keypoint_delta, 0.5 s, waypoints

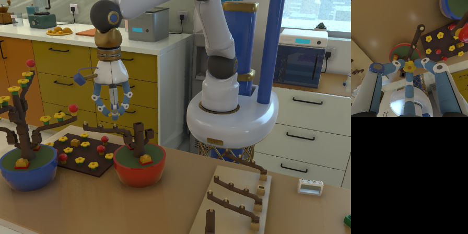R -161 358 794, 1 100 1, -25 0 97, 23, tips 0 -20 146, 17 10 146, -16 9 146. Base. Camera 585, 1 42 91, 100 -1 0

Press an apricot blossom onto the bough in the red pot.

R501510498495500515501500486t500517492i477485485m522487486 B500500500
